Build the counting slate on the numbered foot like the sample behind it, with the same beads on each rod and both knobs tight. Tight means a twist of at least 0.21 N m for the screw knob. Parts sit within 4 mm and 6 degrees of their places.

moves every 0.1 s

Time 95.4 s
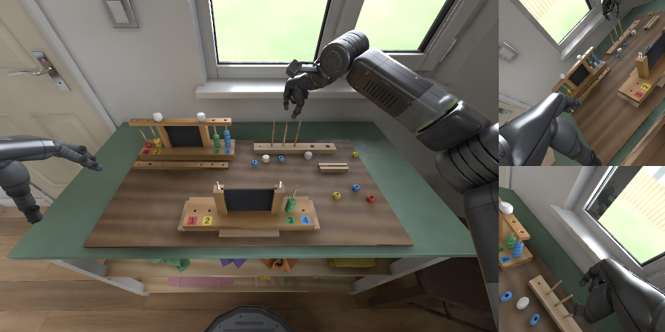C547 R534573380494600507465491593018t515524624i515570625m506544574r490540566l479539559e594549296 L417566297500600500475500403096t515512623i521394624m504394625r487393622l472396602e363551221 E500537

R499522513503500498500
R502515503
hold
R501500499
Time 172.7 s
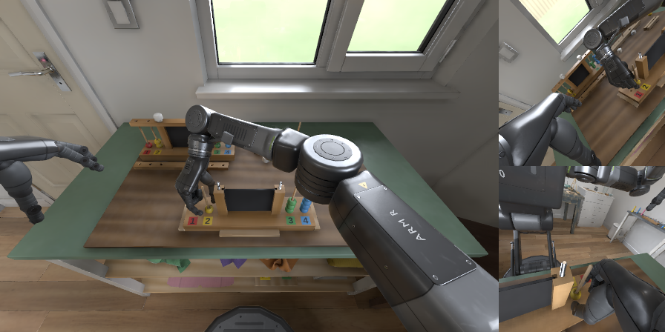C547 R472606313527594478436500423019t515523624i515571625m507543574r490540566l479539560e533557301 L418567298500600500475500403096t515512623i521394624m504394625r487393622l472396602e364551222 E500537

R504476520500509500500
R520478525500515500500
R535484527500518500500e540490510
R544489525500520500500e553492511
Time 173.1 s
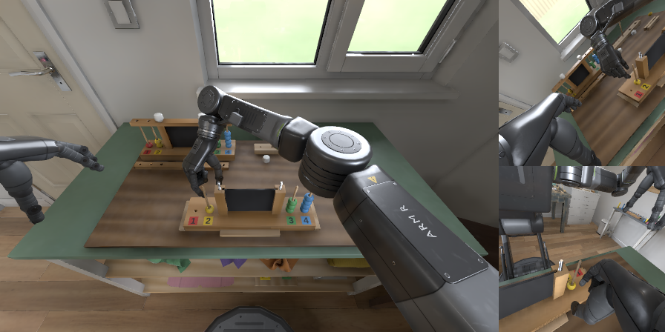C547 R477598322523594473424500435019t515523624i515571625m507543574r490540566l479539560e539553303 L418567298500600500475500403096t515512623i521394624m504394625r487393622l472396602e364551222 E500537

R548491523500521500500e557494509
R548493521500520500500e556497503
R547494521500520500500e551498500
R548495520500520500500e550499497
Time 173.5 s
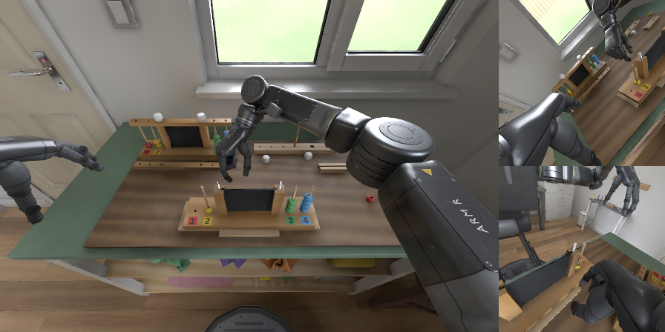C547 R495595332514594468409500459019t515523624i515571625m507543574r490540566l479539560e561552305 L418566297500600500475500403096t515512623i521394624m504394625r487393622l472396602e364551222 E500537

R548496520500520500500e547499494
R549497520500520500500e545499491
R549497520500520500500e541499490
R549498519500520500500e540499488
